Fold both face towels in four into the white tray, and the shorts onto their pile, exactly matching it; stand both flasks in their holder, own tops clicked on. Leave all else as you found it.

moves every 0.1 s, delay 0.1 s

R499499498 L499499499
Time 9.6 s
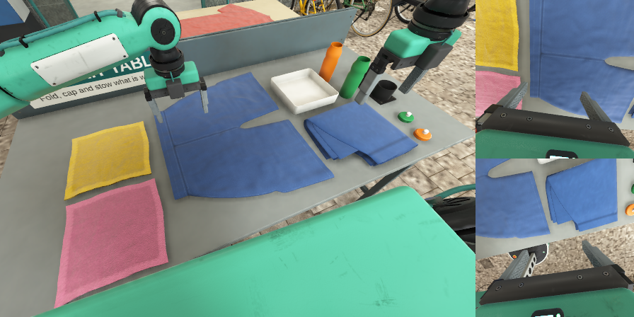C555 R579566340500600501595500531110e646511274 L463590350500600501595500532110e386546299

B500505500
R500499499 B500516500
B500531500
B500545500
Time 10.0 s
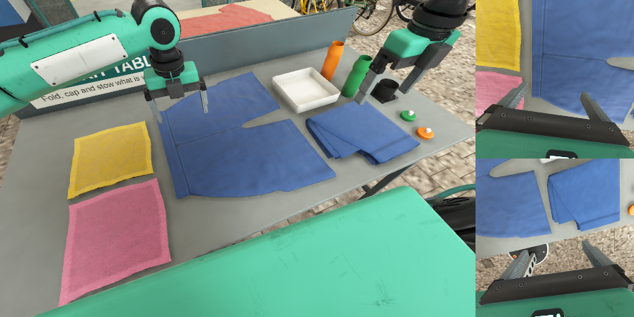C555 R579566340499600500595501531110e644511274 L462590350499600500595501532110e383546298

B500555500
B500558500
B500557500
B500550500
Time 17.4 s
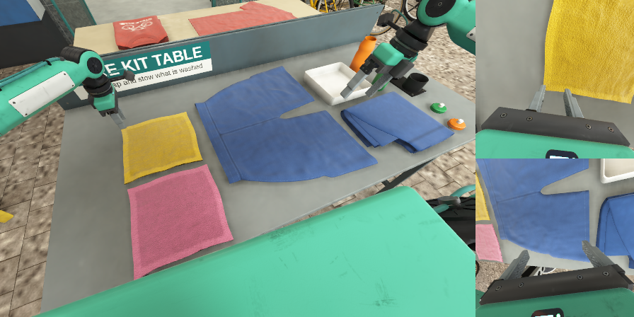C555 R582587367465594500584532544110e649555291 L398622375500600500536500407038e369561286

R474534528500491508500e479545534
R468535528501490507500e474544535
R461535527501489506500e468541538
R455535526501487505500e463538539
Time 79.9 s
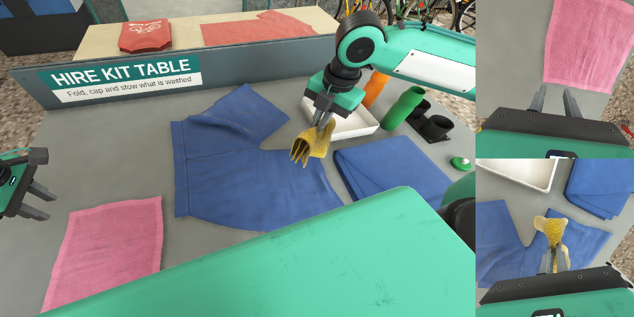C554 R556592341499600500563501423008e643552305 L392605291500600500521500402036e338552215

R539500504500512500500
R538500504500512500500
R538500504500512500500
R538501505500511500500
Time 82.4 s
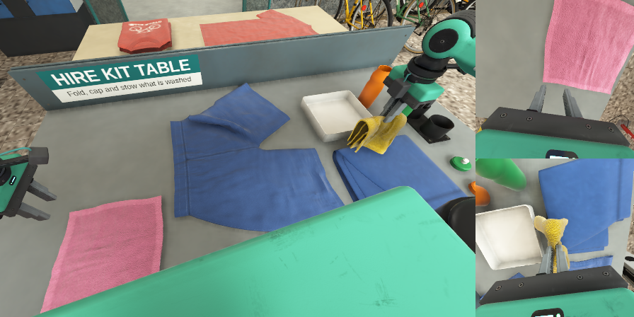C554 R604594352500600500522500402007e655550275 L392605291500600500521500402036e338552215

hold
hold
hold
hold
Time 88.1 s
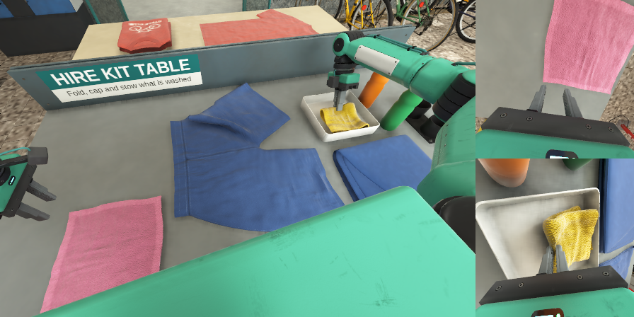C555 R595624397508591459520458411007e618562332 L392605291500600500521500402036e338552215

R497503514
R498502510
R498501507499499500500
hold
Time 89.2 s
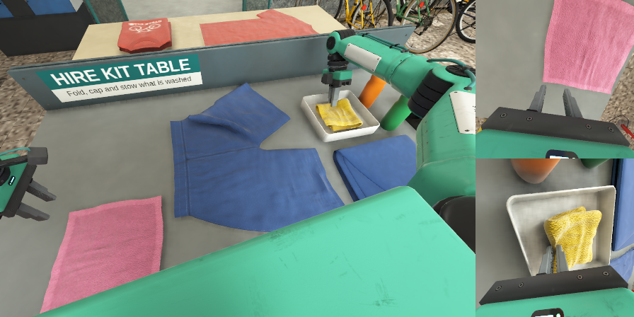C555 R593626403509591459520458412007e612563336 L392605291500600500521500402036e339552215

R500497499500500500513
R500497500
R500497500500500500510
R499497499
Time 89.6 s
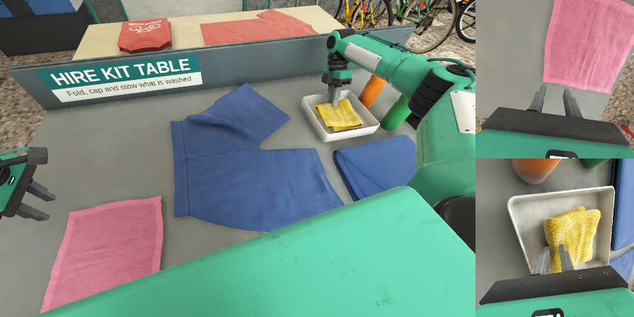C555 R593625404509591459520458412030e612563337 L392605291500600500521500402036e338552215

R500497499
hold
hold
hold
R499488503502501500500
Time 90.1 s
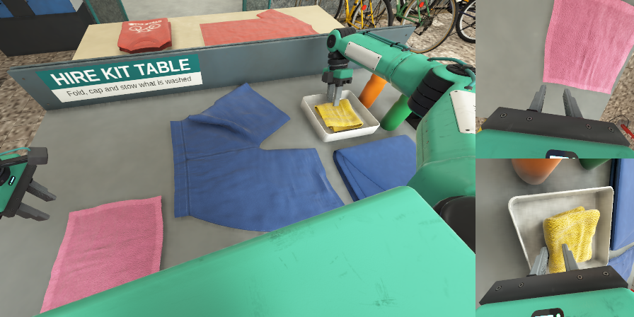C555 R593625404509591459520458412030e612563337 L392605291500600500521500402036e338552215

R498477506505500500500
R498471506507498502500e506485498
R497471504508495503503
R495475499507491504500
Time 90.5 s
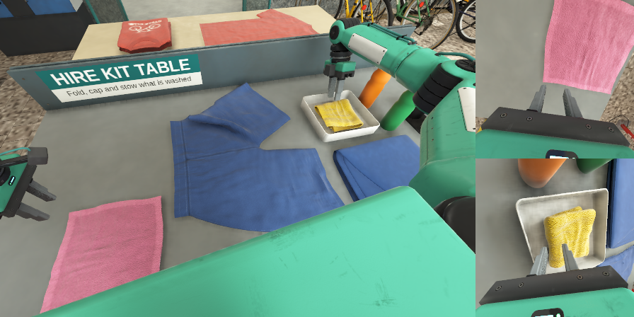C555 R593616406508594466522465409032e615558335 L392605291500600500521500402036e339552214

R491480493506488504500
R488483488506487505500
R485485486505486505500
R482488483505486505500
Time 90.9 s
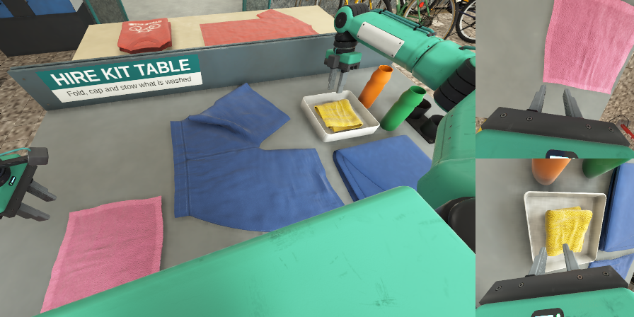C555 R588608403507597476540476412033e622556330 L392605291500600500521500402036e338552215

R480490482505487505503
R481494482505487505500
R480496482504486505500
R481498482503486503500
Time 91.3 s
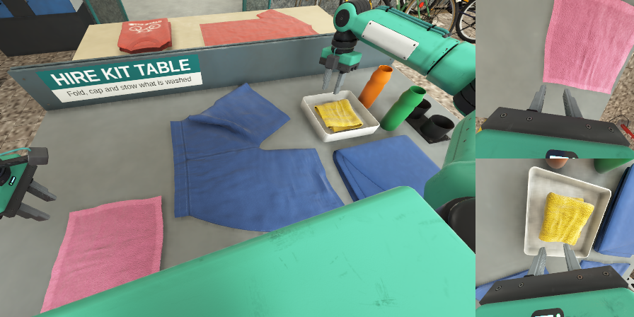C555 R580604397504599485559486420036e627556325 L392605291500600500521500402036e338552215

R480499482502485502500
R480499482501485502500
R478499481501485502500e500499500
R477499481501485502500e500498500
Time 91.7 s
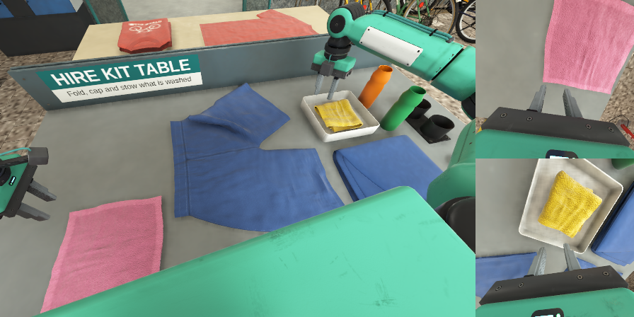C555 R572604389504599489575490435036e629556323 L392605291500600500521500402036e338552215

R477499480501485502500e498500502
R476500480501485502500e498501502
R474500479501485502500e496500504
R473499478501485502500
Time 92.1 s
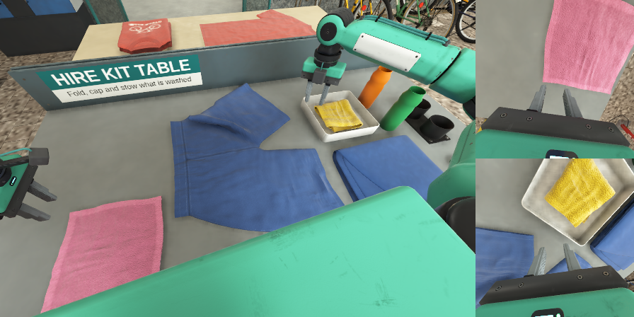C555 R561605381504600492588493453036e628556324 L392606291500600500521500402036e338552215

R473499478501485501500
R472500477501484502500
R470501477501484502500
R469500476502485502500
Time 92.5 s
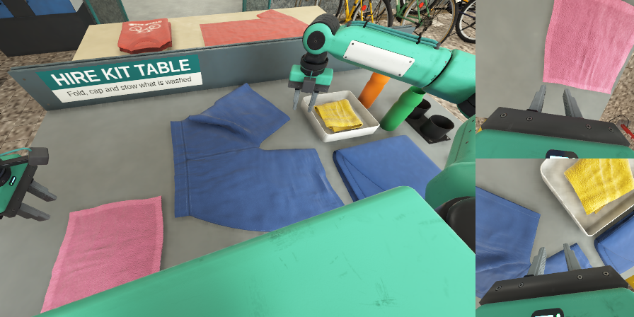C555 R549605372503600495597496475036e626556326 L392605291500600500521500402036e339552215

R469500475502485502500
R468500474501485502500
R467501475501485501500e482500515
R470501478501487501500
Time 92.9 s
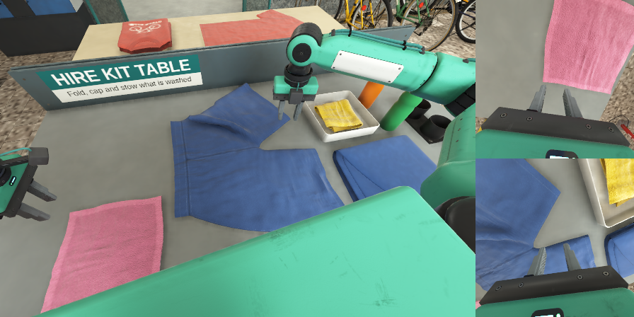C554 R535605362502600498600498497036e620557331 L392605291500600500521500402036e339552215

R474500480501489501500
R481499485501492501500
R486500489500494501500
R493500494500497501500
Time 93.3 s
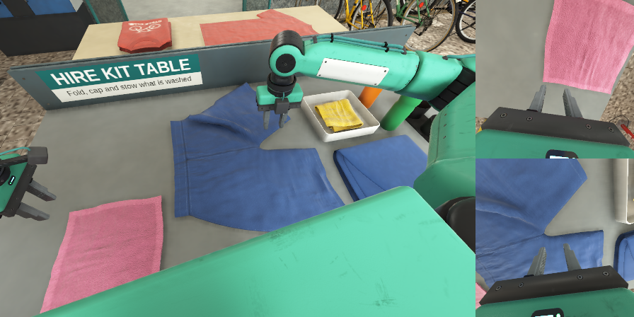C554 R525605355501600500599499512036e615557335 L392605291500600500521500402036e339552215

hold
R501499499
hold
hold
hold
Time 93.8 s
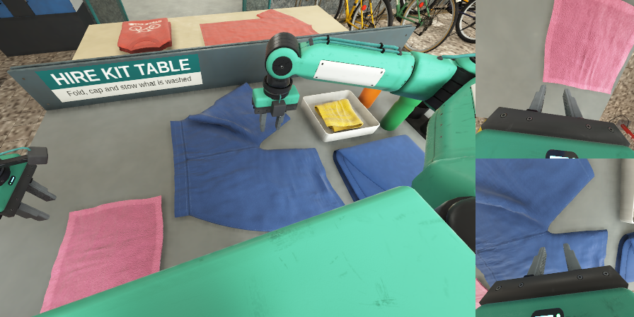C555 R524605354500600500599500513036e615558335 L392605291500600500521500402036e339552215

hold
hold
R502500499
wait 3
R494499494500496500500 L501500499
R486499489500492500500 L501501498
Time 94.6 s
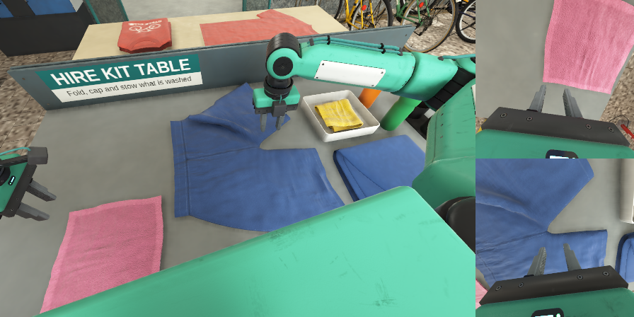C555 R524605354501600500599499514036e614558336 L392605291500600500521500402036e339552215

R479499483500488500500 L500502497
R474500478500486500500 L500502496
R473500476500485500500 L501502496
R472501476500484501500e474500514 L502502496
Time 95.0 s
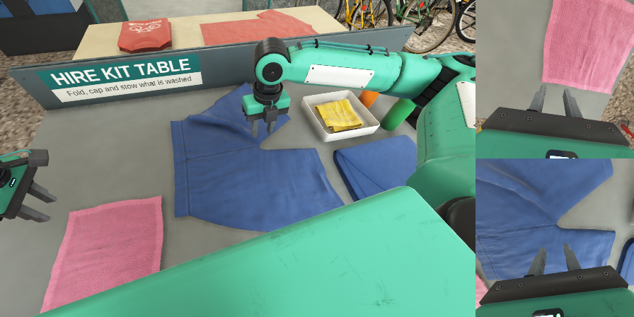C555 R514606346501600500595499531036e605559341 L392606290500600500521500402036e339553214

R473501476500484501500 L502503495
R473501476500484500500 L501503494
R474502475500485500500 L501503494
R473502475499485500500 L501503494
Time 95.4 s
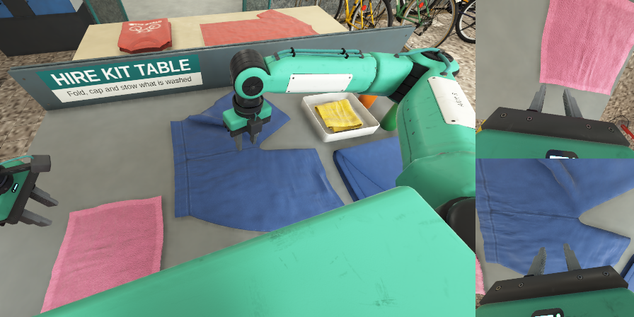C554 R503607336500600500585499553036e593560347 L392608288500600500521500402036e339553212

R473502475499484500500 L502503494500501500500
R474503475500484501500 L502504494
R474503475500485501500 L502504493
R475503475500485500497e464501507 L502504493
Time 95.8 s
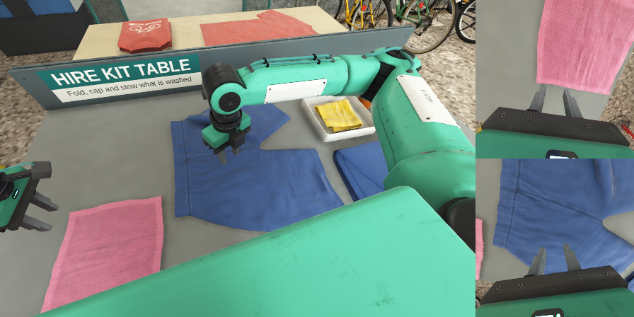C555 R491608326500600500570500571036e578561351 L393610286500600500520500402036e339553210

R475503475500484500497e464499506 L502504493
R474503474500484501500 L502504493
R474503474500485501500 L502504492
R475503473500485500500 L502504492
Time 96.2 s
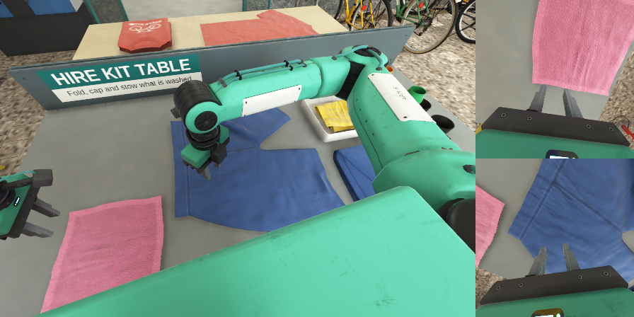C554 R479609315500600500552500585033e562562353 L393612283500600500520500402036e339554207

R474503472500484500500 L502504491
R472503469500484500500 L503504489
R469504466500484501500 L503503487
R468504464500485501500 L503503486501501500500
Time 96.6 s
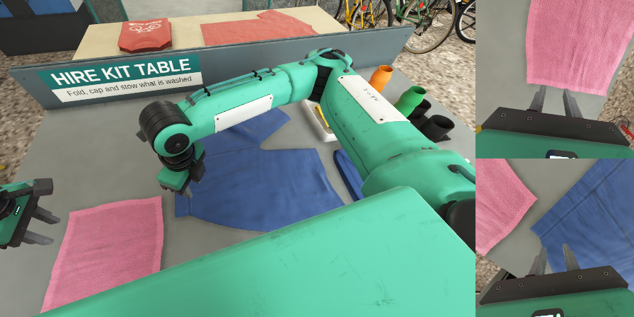C554 R467611303500600500531500595033e542563352 L394614279500600500520500402036e340554203

R469505464500485500500 L503504485
R471506466500484500500 L503505485
R473508468499484501500 L503505487
R476508471499485501500 L503506488
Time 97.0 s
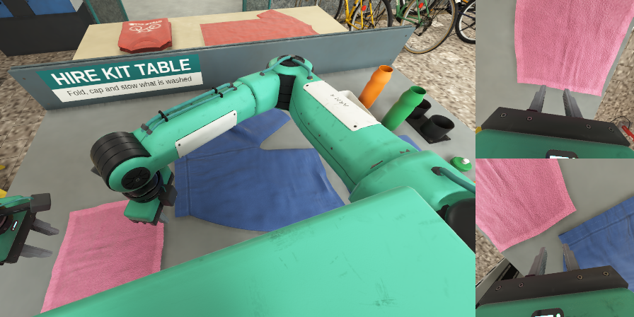C554 R454614288500600500508500600033e523565346 L395616273500600500519500402036e341554197

R481510477500485500500 L503508490
R485512482500485500500 L503510492
R492513489500488501500 L501511495
R498514496500492501500 L501513498
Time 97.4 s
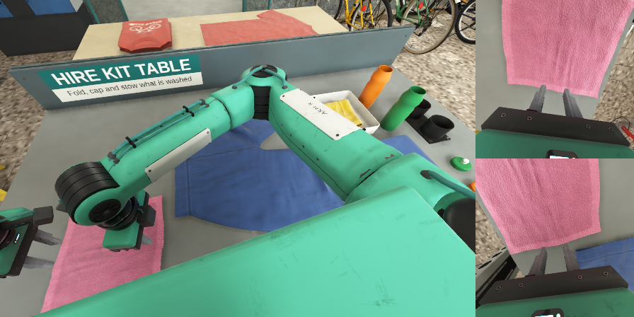C554 R445619279500600500486500599033e513567342 L395621270500600500519500402036e341554195

R500516499500496500500 L501515499
R500515499 L502515500
R501509499 L501509499
R502503499500500501500
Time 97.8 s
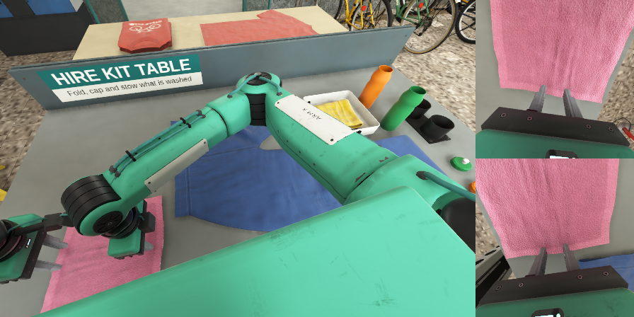C554 R445625278501600500481500598033e513570341 L395627269500600500519500402036e341555196

hold
hold
R501500500 L501500500
R501504500 L501505499
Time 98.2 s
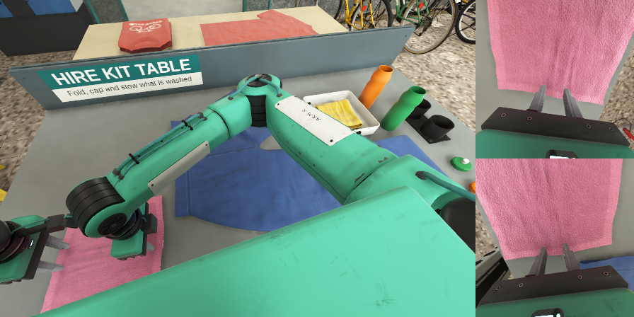C554 R445626278500600500481500598033e514571341 L395627269500600500519500402036e341555196

R501509499 L501510499
R501512499 L501512499
R501512499 L501511500
R501508499 L501507500
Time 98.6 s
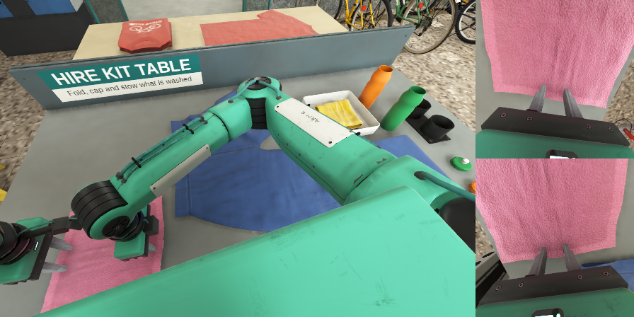C554 R445630278500600500481500598033e514573341 L395632269500600500519500402036e341556197

R501504500 L501503499500500500497
hold
R501502499
L501501500
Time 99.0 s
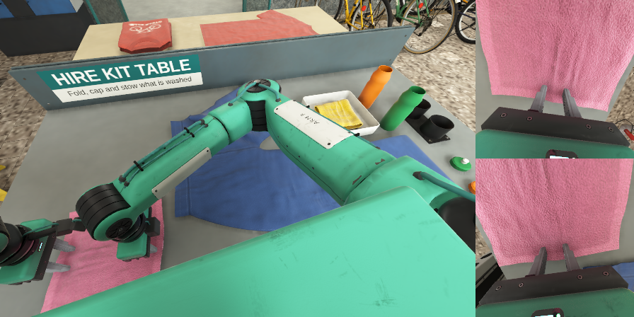C554 R445631278500600500481500598033e514574341 L395633269500600500519500402033e341556197

hold
R501501500
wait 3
R501502499
R501502499500500500496 L501501499500500500496
hold
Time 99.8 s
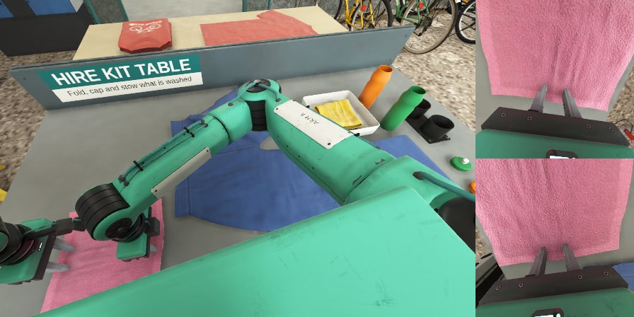C554 R445631278500600500481500598029e514574341 L395632269500600500519500402029e341556197

R501501500500500500497
hold
R501502500
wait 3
R501501500500500500503
L501502499
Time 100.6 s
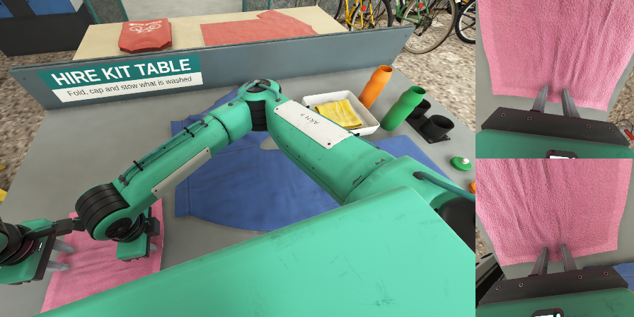C554 R445631278500600500481500598026e514574341 L395632269500600501519501402029e341556197

R501502500
R501502500501500500497 L501501499
hold
hold
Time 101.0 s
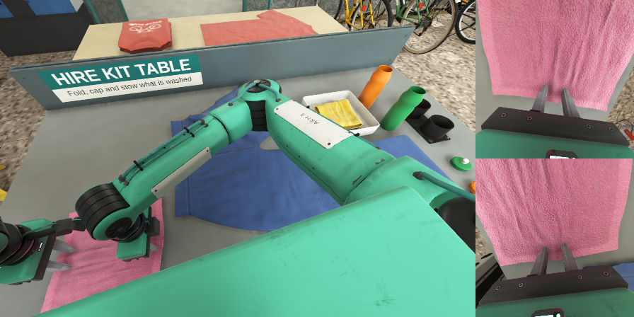C554 R445631278500600500481500598027e513574341 L395632269500600501519501402029e341556197

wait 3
R501501500500500500503
hold
R501502500
R501502499500500500497
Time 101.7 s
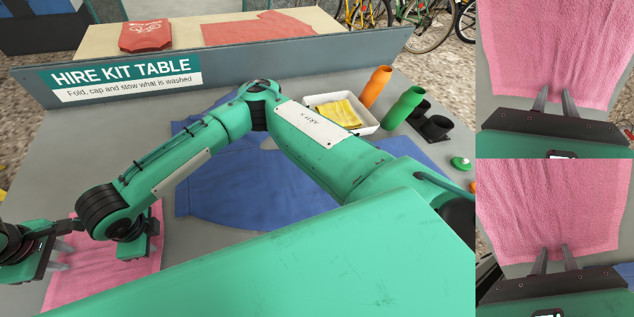C554 R445631278500600500481500598029e514574341 L395632269500600501519501402029e341556197

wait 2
R501502500500500500496
R501501500500500500509
hold
R501502500
hold
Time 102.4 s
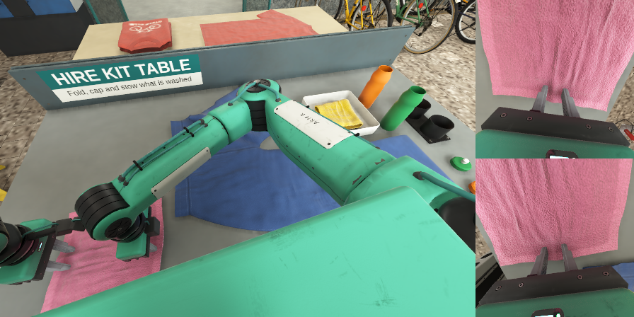C554 R445631278500600500481500598028e514574341 L395632269500600501519501402029e341556197

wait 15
L501502499
hold
L501501499
hold
hold
hold
hold
R501501499500500500495 L501501499499500500494
L501502499
R501502500
L501501500
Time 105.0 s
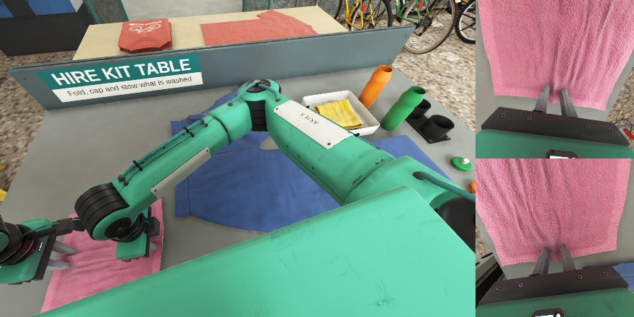C554 R445631278500600500481500598023e514574341 L395632269500600500519500402023e341556197

hold
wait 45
R501501500501500500494 L501501499500500500495
hold
R501502499500500500500 L501501500500500500497
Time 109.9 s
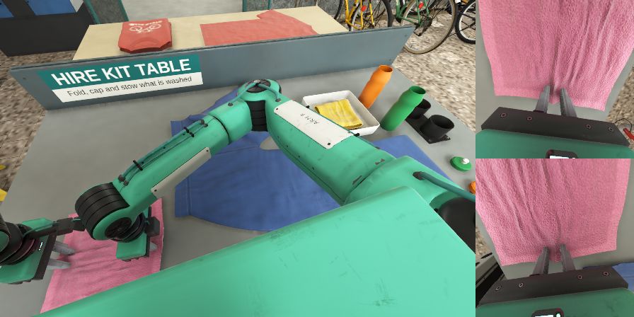C554 R445631278500600500481500598017e513574341 L395632269500600500519500402018e341556197

hold
R502502500500500500495 L500501499500500500497
hold
L501501499500500500497
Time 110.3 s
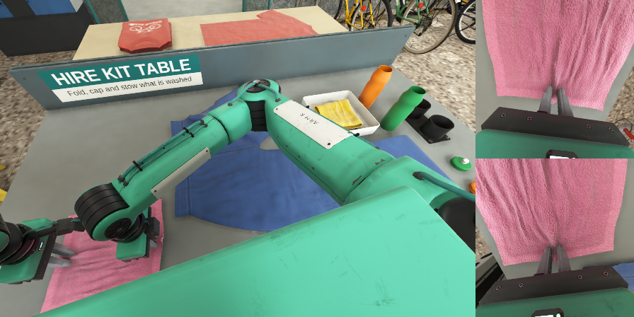C554 R445631278500600500481500598013e514574341 L395632269500600500519500402012e341556197

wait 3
R501501500
hold
R501502500 L501502499500500500503
hold
